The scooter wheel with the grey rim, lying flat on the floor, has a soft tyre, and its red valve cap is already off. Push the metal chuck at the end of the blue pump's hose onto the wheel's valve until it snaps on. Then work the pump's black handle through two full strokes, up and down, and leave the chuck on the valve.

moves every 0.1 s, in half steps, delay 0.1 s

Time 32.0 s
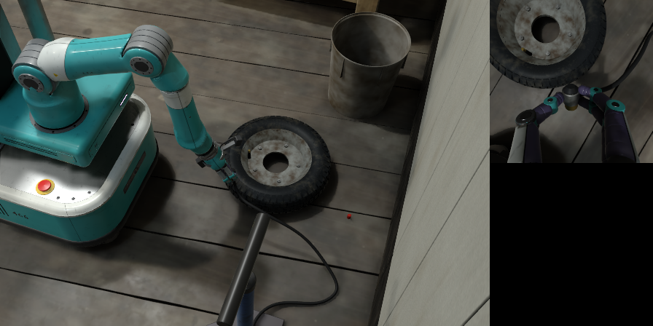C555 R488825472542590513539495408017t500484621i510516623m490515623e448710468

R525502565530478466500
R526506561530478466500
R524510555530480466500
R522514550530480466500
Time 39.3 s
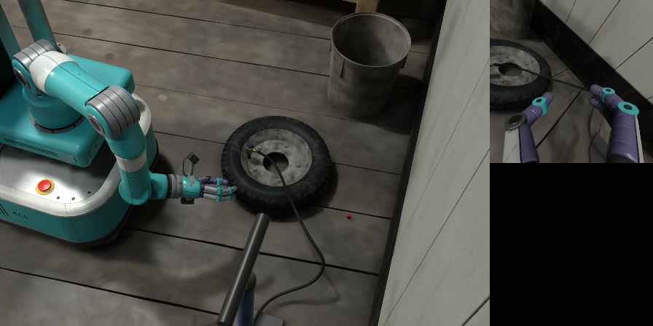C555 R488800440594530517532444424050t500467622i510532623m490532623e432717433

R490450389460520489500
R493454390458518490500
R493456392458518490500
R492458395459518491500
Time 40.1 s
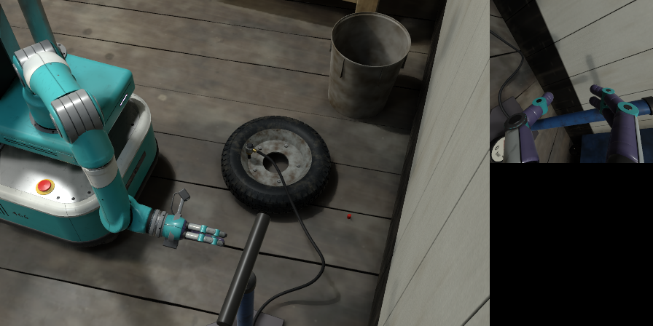C555 R485780391597513477505405469050t500467622i510532623m490532623e417712424

R510478433463510496500
R514484444469508496500
R518488462475504496500
R517494477483502495500
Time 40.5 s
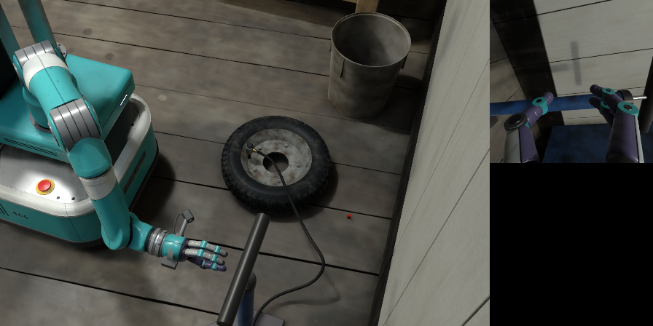C555 R487776378595504470502400492050t500467622i510532623m490532623e417715422

R511498490
R506500498497500499500
hold
R500500500
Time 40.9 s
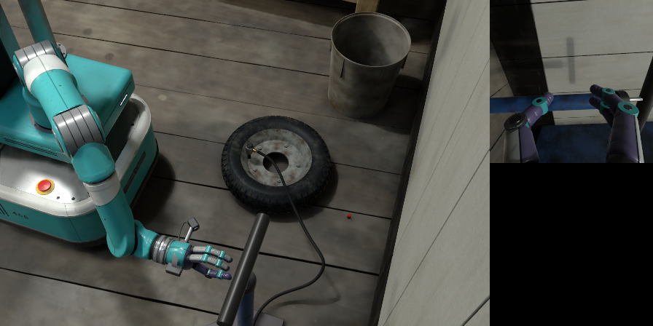C555 R489775375595500469500400500050t500467622i510532623m490532623e418718422

hold
R500494500e500492500
R500482500e500482500
R500470500e500470500
R500460500e500460500
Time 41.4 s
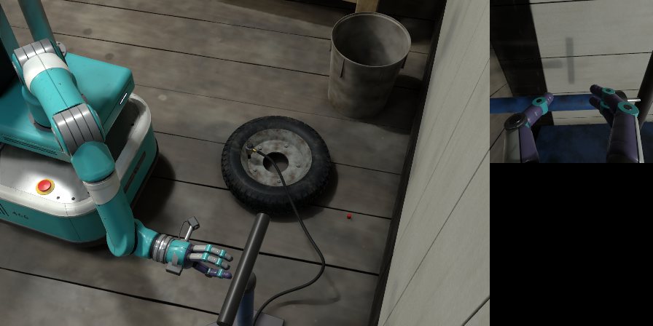C555 R489773375595500469500400500050t500467622i510532623m490532623e418717422

R500450500e501450502
R500444500e499444503
R500448500e499448503
R500454500e501454502
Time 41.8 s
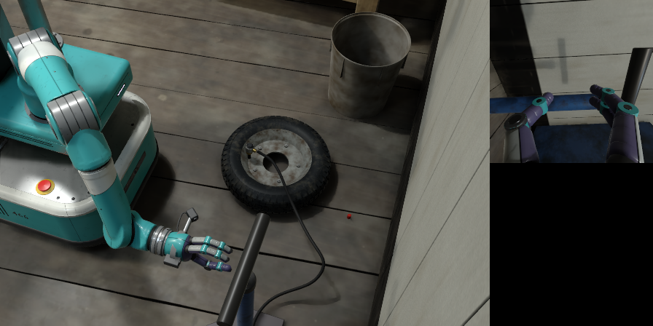C555 R489763375595500469500400500050t500467622i510532623m490532623e418707422

R500458500e500456500
R500458500e500456500
R500458500e500456500
R500454500e500454500
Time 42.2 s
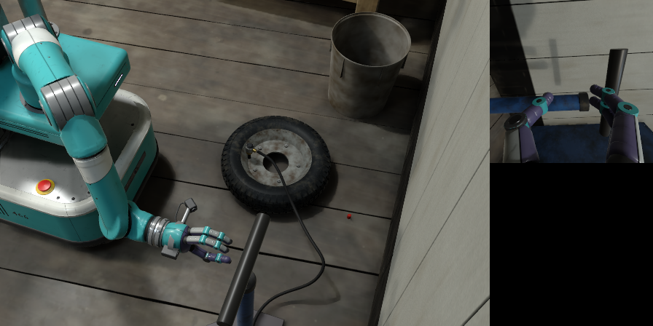C555 R489753375595500469500400500050t500467622i510532623m490532623e418697422

R500456500e500454500
R500454500e500452500
R500454500e500452500
R500452500e500452500
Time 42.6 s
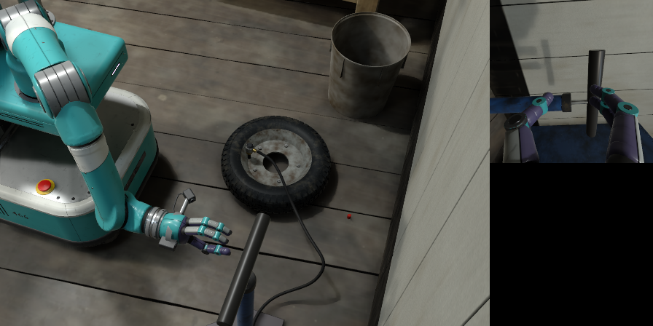C555 R489743375595500469500400500050t500467622i510532623m490532623e418687422

R500456500e500454500
R500464500e502462499
R500476500e501472497
R500486500
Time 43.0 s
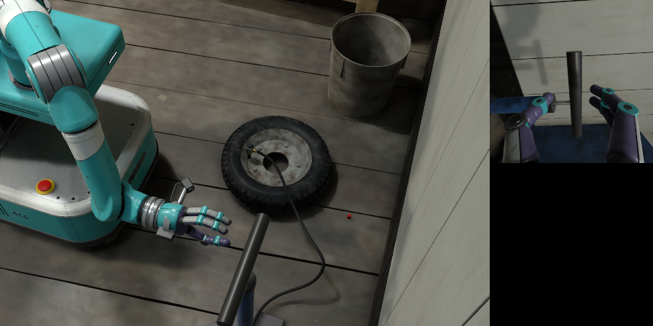C555 R489734375595500469500400500050t500467622i510532623m490532623e418677422

hold
hold
hold
hold
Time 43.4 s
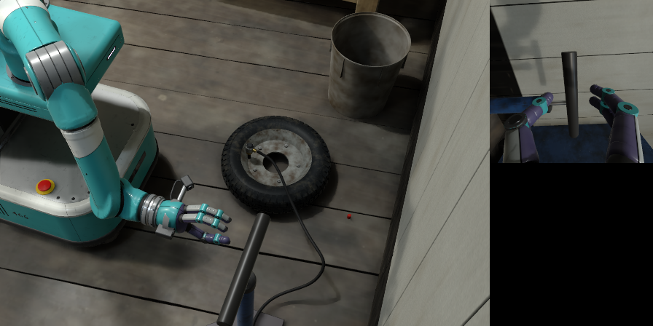C555 R489733375595500469500400500050t500467622i510532623m490532623e418676421

R514500493
R533500486
R552502479501502502500
R565500475
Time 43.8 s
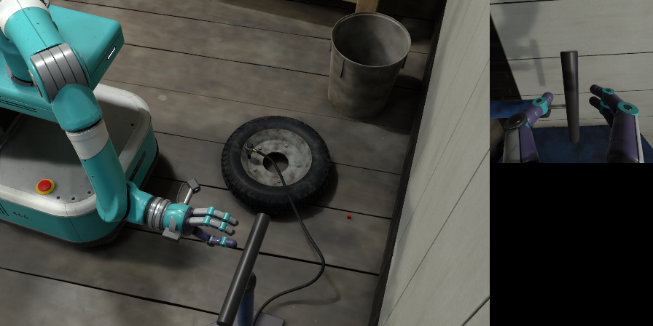C555 R494733373595500469500400500050t500467622i510532623m490532623e419678422

R572500474
R570500477t500504500i500496500m500496500
R557500482t500505500i500495500m500495500
R540500486t500502500i500499500m500499500
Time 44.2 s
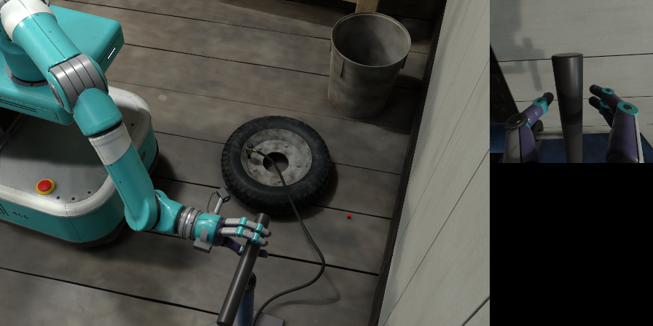C555 R509733368595500469500400500047t500469622i510530623m490530623e425687424

R521498493t500506500i500496500m500496500
Rt500501500i500498500m500498500
Rt500505500i500496500m500496500
R500500500t500503500
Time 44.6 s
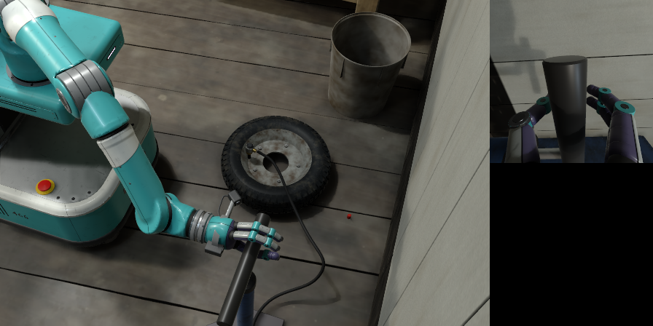C555 R512733367595500468500400500039t500473622i510527623m490527623e427691425

Rt500505500i500495500m500495500
Rt500505500
Rt500505500i500496500m500495500
Rt500504500i500496500m500496500
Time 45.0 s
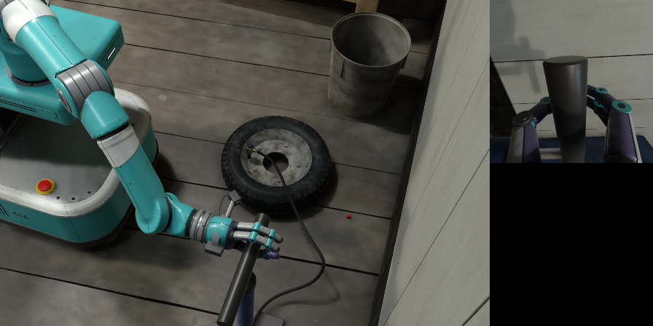C555 R512733367595500468500400500028t500479622i510522623m490522623e427691425

Rt500504500i500496500m500496500
Rt500504500i500496500m500496500
Rt500504500i500496500m500496500
Rt500504500i500496500m500496500
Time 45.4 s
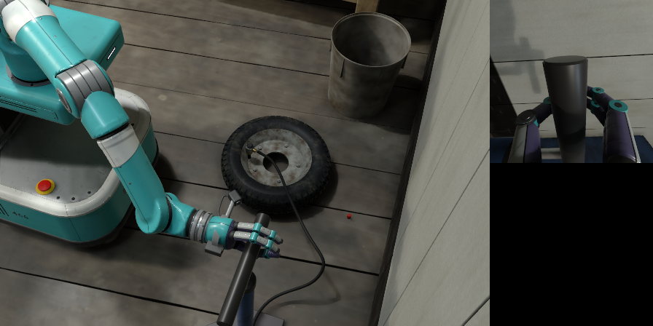C555 R512733367595500468500400500020t500483622i510518623m490518623e427691425

Rt500504500i500496500m500496500
Rt500504500i500496500m500496500
Rt500504500i500496500m500496500
Rt500504500i500496500m500496500
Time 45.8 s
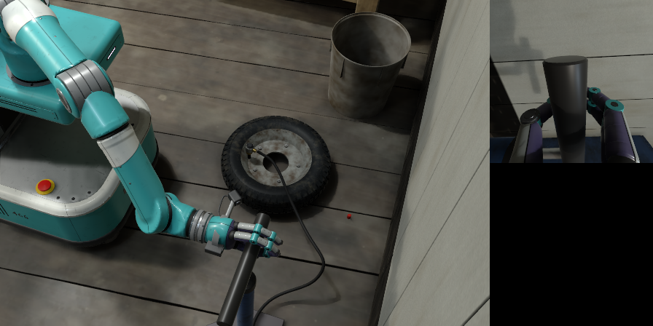C555 R512733367595500468500400500011t500488622i510514623m490513623e427691425

Rt500504500i500496500m500496500
Rt500504500i500496500m500496500
Rt500504500i500496500m500496500
Rt500504500i500496500m500495500
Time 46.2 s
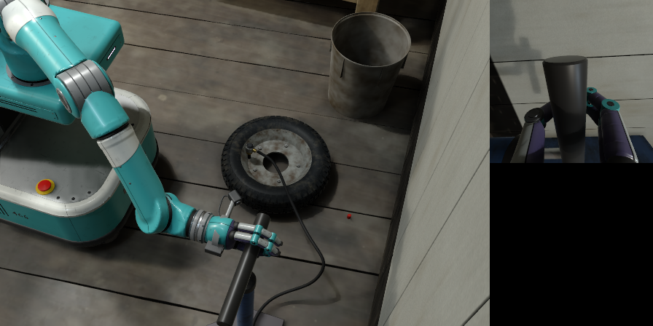C555 R512733367595500468500400500002t500493622i510509623m490509623e427691425

Ri500496500m500495500
Ri500495500m500496500
Rt500504498i500497499m500497499
Rt500513493i500491495m500490495
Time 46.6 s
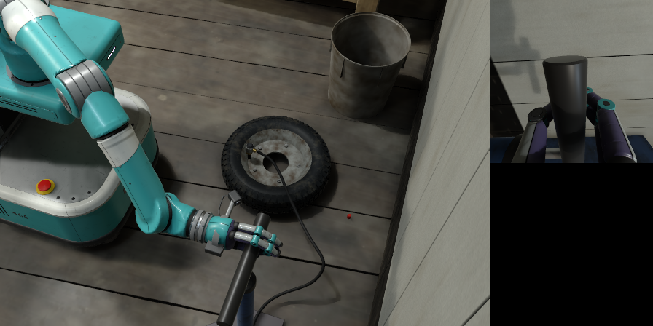C555 R512733367595500468500400500000t500496622i510505623m490504623e427691425

Rt500521487i500484491m500484491
Rt500515492i500489495m500488494
R500496500t500506497i500495498m500495498
R500482500t500499501i500501501m500501500
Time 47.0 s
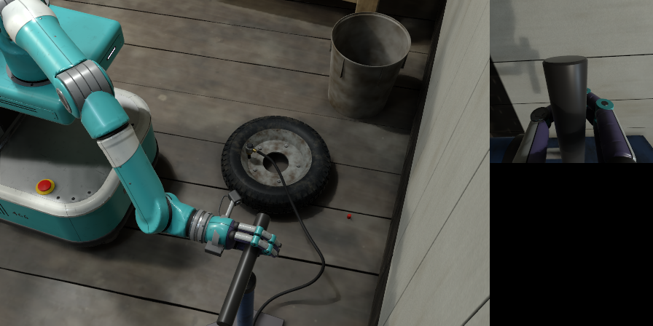C555 R512733367595500468500400500000t500501620i510502622m490501622e427691425

R500462500t500498500i500501500m500501500
R500436500i500501500
R500408500t500502499
R500396500
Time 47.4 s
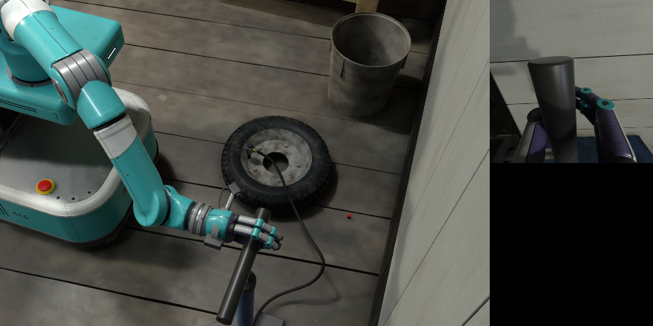C555 R512721367595500468500400500000t500496621i510503622m490503622e426681426

R500390500
R500386500
R500386500
R500384500i500499500
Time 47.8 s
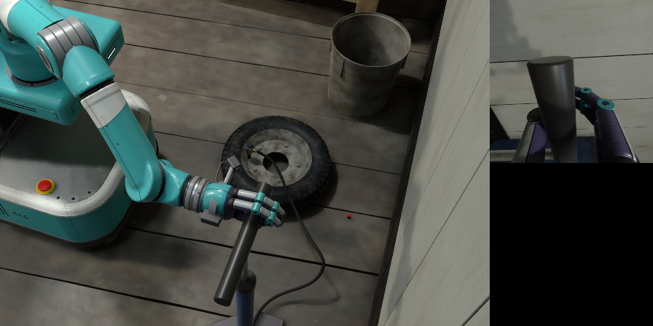C555 R512701367595500468500400500000t500496621i510504622m490503622e424669428

R500386500
R500386500
R500386500
R500386500
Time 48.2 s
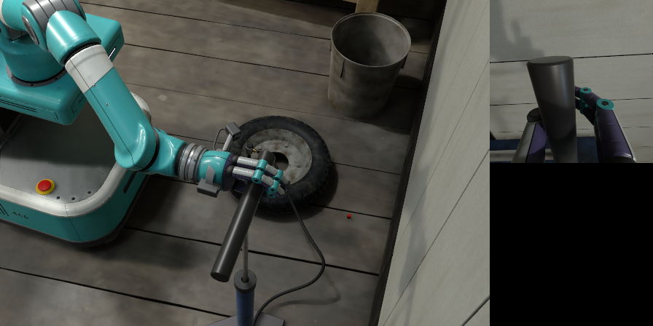C555 R513677366595500468500400500000t500496621i510503622m490503622e420657433

R500390500t500504500m500499500
R500396500
R501406502
R499428503
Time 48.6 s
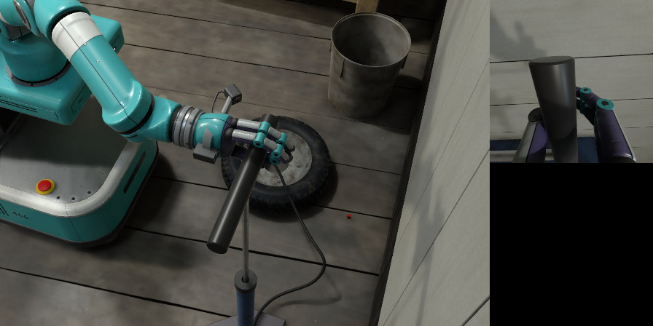C555 R513655366595500468500400500000t500497622i510503622m490503622e418651436

R498452501
R498474501
hold
hold
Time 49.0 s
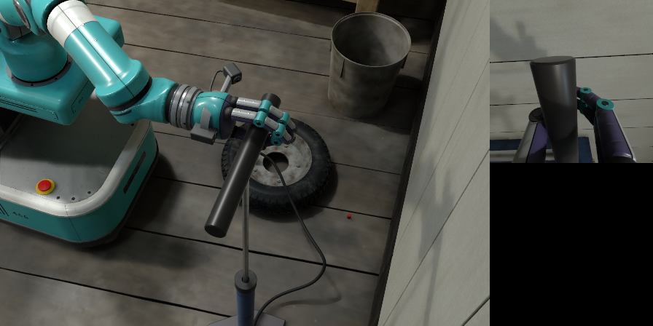C555 R513647366595500468500400500000t500497622i510503622m490503623e418651436

hold
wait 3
R498530501
R498564501
R500594500t500501499m500499500
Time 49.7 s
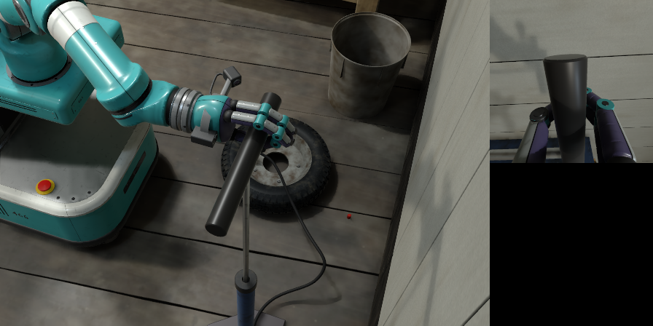C555 R513651366595500468500400500000t500498622i510504623m490503623e418651436

R500612500t500502498m500498499
R502624499t500501499
R502624499i500497499
R502606499t500501500m500495499
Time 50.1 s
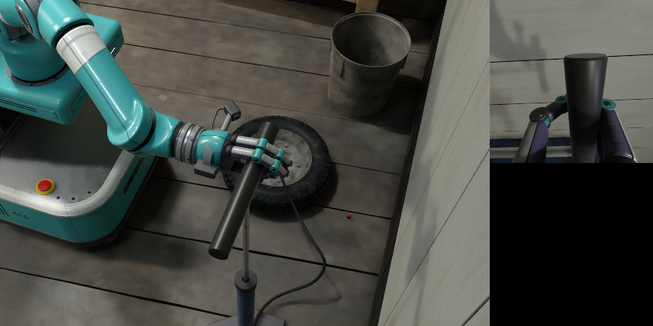C555 R512671367595500468500400500000t500499621i510507623m490507623e419653435

R501582497
R501564497t500509495i500487495m500486495
R502556499t500517489i500479491m500478490
R504550499t500520486i500476488m500474487
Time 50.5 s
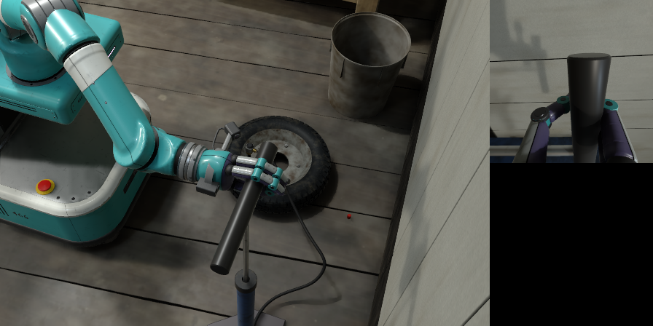C555 R512681367595502468502400500000t500503619i510509623m490509624e420657433

R504548499t500511493i500481492m500480491
R504548499t500503498i500487495m500486495
R504548499t500497502i500493498m500492498
R504548499t500493503i500496500m500495500
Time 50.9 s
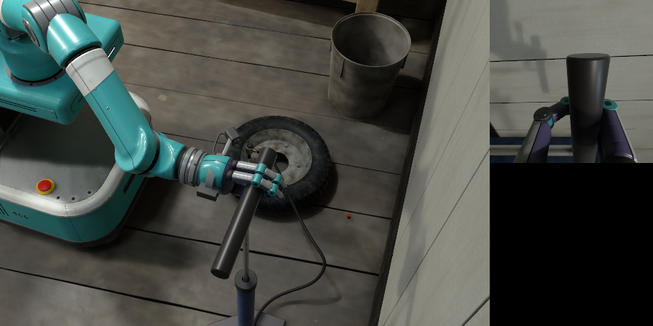C555 R512685367595502468502400500000t500506618i510507622m490507623e421659432

R504546499
R504544499
R504542499t500502500i500489497m500487496
R504542499t500512493i500481492m500479491
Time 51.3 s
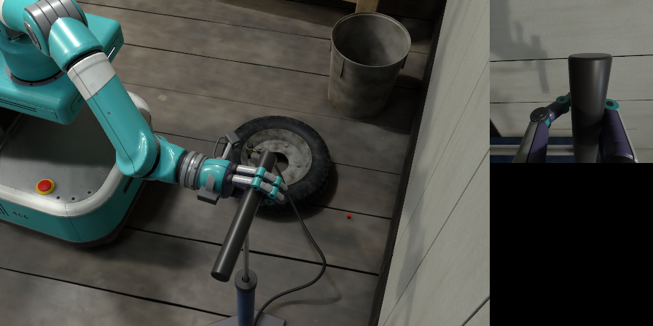C555 R512687367595502468503400500000t500501620i510511624m490512625e421660432

R504542499t500520486i500474487m500472486
R504542499
R504542499t500509494i500482493m500481492
R504544499t500502499i500488496m500486496
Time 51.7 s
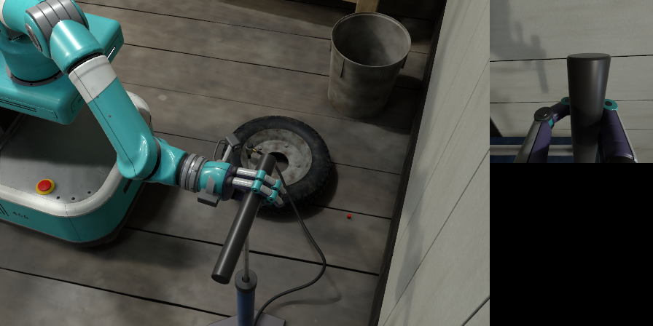C555 R512689367595502468503400500000t500508617i510507622m490507622e422661431

R502544499t500496502i500493499m500492499
R502544499t500492503i500496500m500495500
R504542499
R504542499t500495502i500494499m500492498
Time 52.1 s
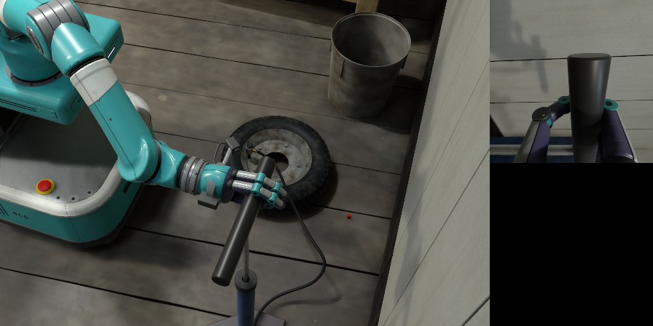C555 R512691367595502468503400500000t500503619i510510624m490510624e422661431

R504542499t500502499i500489497m500487496
R504542499t500513493i500480492m500479491
R504540499t500520486i500474487m500472487
R504542499t500517488i500475488
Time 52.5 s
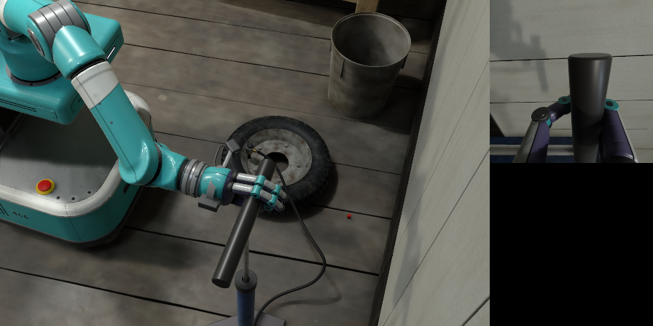C555 R512693367595502468503400500000t500506618i510508623m490508623e422662431

R502542499t500509494i500482492m500481492
R502542499t500502499i500488496m500486495
R504542499t500496502i500493499m500492498
R504542499t500492503i500496500m500495499
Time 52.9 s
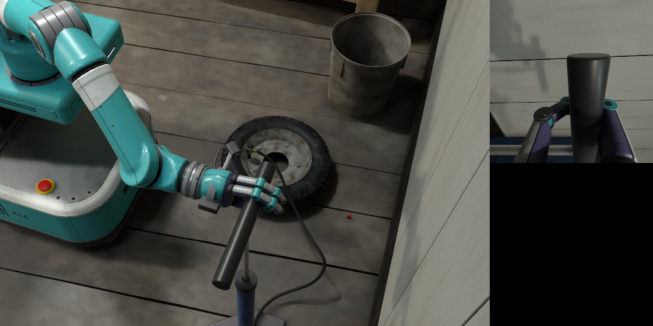C555 R512694367595502468503400500000t500507617i510507622m490507623e422663430

R502542499m500494500
R502542499m500493499
R504540499t500502500i500489497m500488497
R504540499t500512493i500481493m500479492
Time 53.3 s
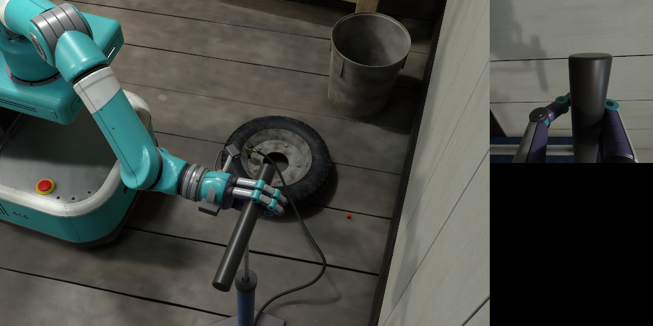C555 R512696367595502468503400500000t500500620i510511624m490512625e423664430

R502540499t500520486i500474487m500472486
R502542499m500474487
R504542499t500509494i500482492m500481491
R502542499t500501499i500489496m500487496
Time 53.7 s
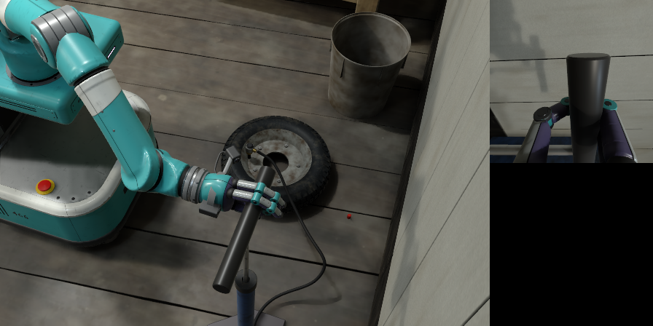C555 R512698367595502468503400500000t500508616i510506622m490506622e423665430

R502542499t500496503i500494500m500492499
R502542499t500492504i500497501m500495500
R502540499i500496500
R504540499
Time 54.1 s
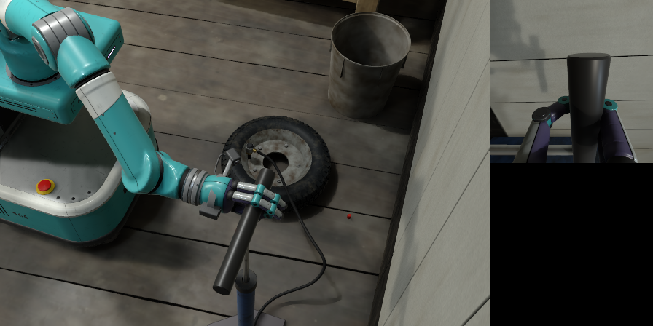C555 R512699367595502468503400500000t500504618i510510624m490510624e423666429

R504540499t500502499i500489496m500488496
R502540499t500513492i500481492m500480492
R502540499t500520486i500474487m500473487
R504540499
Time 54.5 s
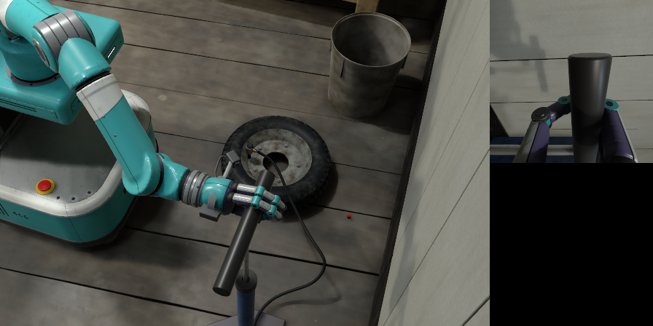C555 R512701367595502468502400500000t500506617i510508623m490509623e423667429

R502540499t500509495i500482493m500480492
R502540499t500502499i500488497m500487496
R502540499t500496502i500493499m500492498
R502540499t500492504i500496500m500494500
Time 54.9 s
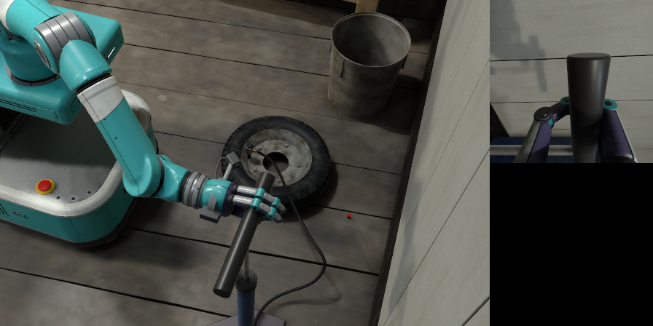C555 R512702367595502468502400500000t500506617i510508623m490508623e423668429

R502542499t500493503m500494499
R502540499
R504540499t500501499i500489497m500488496
R504538499t500513493i500480492m500479492
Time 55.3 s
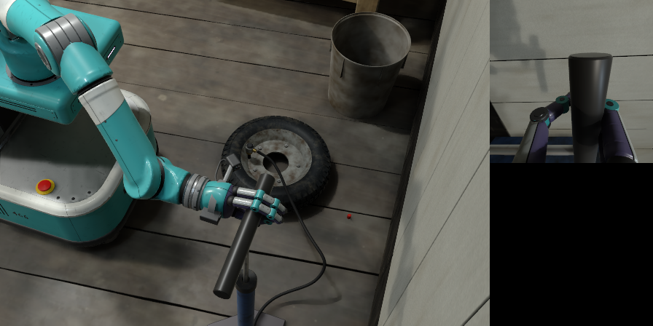C555 R512703367595502468503400500000t500501620i510511624m490511624e424669428

R502538499t500520486i500474487m500473487
Rt500517488i500475488
R502536499t500509494i500482493m500481492
Rt500502498i500488496m500487495
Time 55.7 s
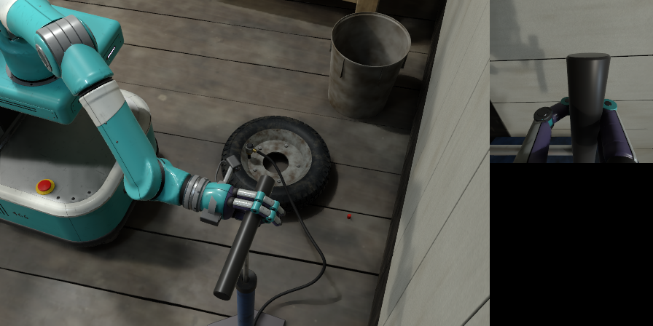C555 R512704367595502468502400500000t500508616i510506622m490506622e424669428

Rt500496502i500493499m500492498
Rt500492504i500496500m500495500
R502536499
R502540499t500495502
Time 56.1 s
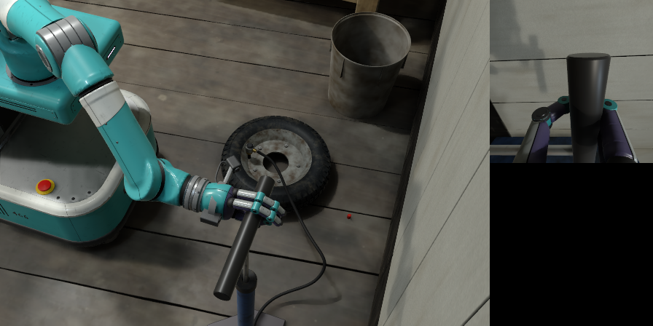C555 R512705367595502468502400500000t500504618i510509624m490509624e424669428

R502540499m500492498
R502542499t500508496i500485494m500484494
R502544499t500517490i500478490m500476489
R502544499t500520486i500475487m500473486
